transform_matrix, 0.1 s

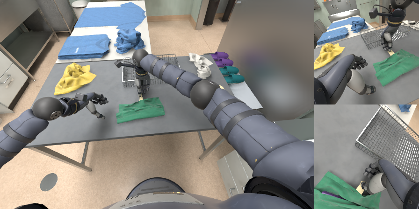R 610 39 877, -49 7 -87, 87 0 -49, 20, tips 15 29 124, 21 64 125, 4 64 125, -12 65 121, -28 67 110. L 485 202 932, 0 -44 -90, -100 0 1, 70, tips 15 -4 124, 21 -89 125, 4 -90 125, -12 -90 122, -27 -92 108. Base. Head -6 54. Camera 123 -7 1438, 58 -6 -81, -10 -99 0
right matrix: 0.034 0.872 -0.488 0.610 0.998 -0.002 0.067 0.039 0.057 -0.490 -0.870 0.877; gripper: 0.020; thumb: 0.015 0.029 0.124; index: 0.021 0.064 0.125; middle: 0.004 0.064 0.125; ring: -0.012 0.065 0.121; little: -0.028 0.067 0.110
left matrix: 0.005 -1.000 -0.004 0.485 -0.900 -0.003 -0.436 0.202 0.436 0.006 -0.900 0.932; gripper: 0.070; thumb: 0.015 -0.004 0.124; index: 0.021 -0.089 0.125; middle: 0.004 -0.090 0.125; ring: -0.012 -0.090 0.122; little: -0.027 -0.092 0.108
base: 0.000 0.000 0.000
head: -0.102 0.948

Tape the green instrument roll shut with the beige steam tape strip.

right matrix: 0.035 0.863 -0.504 0.605 0.998 -0.001 0.068 0.039 0.058 -0.505 -0.861 0.881; thumb: 0.015 0.029 0.125
left matrix: 0.005 -1.000 -0.003 0.485 -0.900 -0.003 -0.436 0.202 0.436 0.005 -0.900 0.932; little: -0.027 -0.092 0.109
head: -0.105 0.947
